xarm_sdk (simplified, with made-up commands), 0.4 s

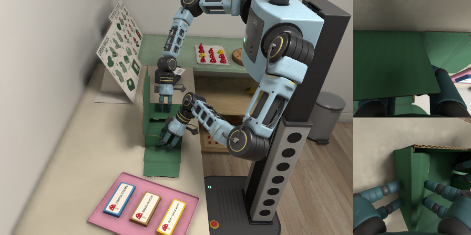R 410 -91 795, 0 47 -88, 0 88 47, 36, tips 19 -25 109, 19 27 112, -19 26 111, -19 -25 109. L 412 105 785, 50 10 -86, -4 100 9, 0, tips 19 6 128, 19 -7 127, -19 -5 130, -19 8 130. Base. Camera 403 959 1558, -4 -80 -60, -100 1 5
right.set_servo_cartesian([410.1, -90.9, 795.0, 151.9, 0.1, 179.7])
right.set_gripper_position(276)
right.move_thumb(18.6, -25.1, 109.4)
right.move_index(18.6, 27.3, 111.6)
right.move_middle(-18.6, 26.3, 110.5)
right.move_ring(-18.6, -24.8, 109.0)
left.set_servo_cartesian([411.6, 105.4, 784.5, 174.1, 29.9, 179.5])
left.set_gripper_position(0)
left.move_thumb(18.7, 5.6, 128.3)
left.move_index(18.6, -7.0, 127.1)
left.move_middle(-18.6, -4.9, 130.1)
left.move_ring(-18.6, 7.9, 130.3)
base.move(0.0, 0.0, 0.0)

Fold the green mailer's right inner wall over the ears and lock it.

right.set_servo_cartesian([411.6, -98.1, 766.3, 173.3, 0.1, 179.5])
right.set_gripper_position(194)
right.move_thumb(18.6, -20.0, 106.7)
right.move_index(18.6, 21.3, 108.5)
right.move_middle(-18.6, 20.3, 107.5)
right.move_ring(-18.6, -18.2, 106.7)
left.set_servo_cartesian([411.8, 106.1, 779.0, 174.0, 30.6, 179.6])
left.move_thumb(18.9, -11.6, 118.9)
left.move_index(18.6, 15.1, 115.0)
left.move_middle(-18.6, 24.5, 110.0)
left.move_ring(-18.6, -21.1, 110.5)
base.move(0.0, -0.1, 0.0)
